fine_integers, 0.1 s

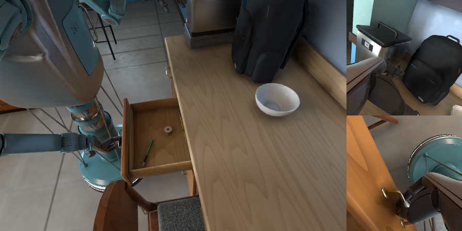R 164 -169 31, 86 47 -19, -22 0 -98, 0, tips 15 41 123, 21 54 126, 5 54 125. L 477 115 440, 62 -62 -48, -65 -75 12, 96, tips 15 12 123, 21 -106 124, 4 -106 125. Camera 377 -657 736, 4 63 -77, 99 -14 -7
16392,-16882,3100,-15134,10101,-6941,0,1455,4086,12308,2136,5401,12618,548,5435,12457,47658,11489,44005,22498,-7565,12528,9600,1514,1193,12311,2121,-10561,12426,410,-10614,12531

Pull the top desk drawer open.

16387,-16892,3095,-15140,10104,-6939,2398,1455,2486,12408,2136,6601,12518,448,7336,12557,47654,11494,44004,22499,-7565,12527,9600,1513,1192,12311,2121,-10561,12426,410,-10614,12531
